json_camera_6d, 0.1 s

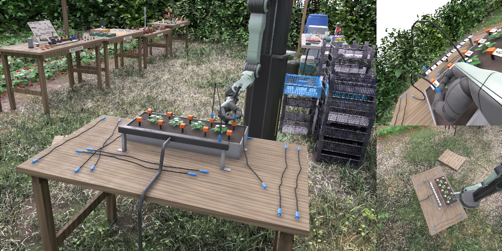R 243 -27 1697, 41 66 -63, -90 17 -41, 0, tips 24 43 127, 25 67 130, 8 54 76, -13 52 67. Base. Camera 1507, 3 -93 -38
{"arm": {"position": [0.243, -0.027, 1.697], "rotation": [0.161, -0.728, -0.666, -0.898, 0.172, -0.405], "gripper": 0.000, "thumb": [0.024, 0.043, 0.127], "index": [0.025, 0.067, 0.130], "middle": [0.008, 0.054, 0.076], "ring": [-0.013, 0.052, 0.067]}, "base": [0.000, 0.000, 0.000]}

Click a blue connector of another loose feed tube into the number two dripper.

{"arm": {"position": [0.246, -0.014, 1.705], "rotation": [0.157, -0.721, -0.675, -0.897, 0.183, -0.403], "gripper": 0.000, "thumb": [0.026, 0.066, 0.113], "index": [0.030, 0.044, 0.115], "middle": [0.008, 0.054, 0.076], "ring": [-0.013, 0.052, 0.067]}, "base": [0.000, 0.000, 0.000]}
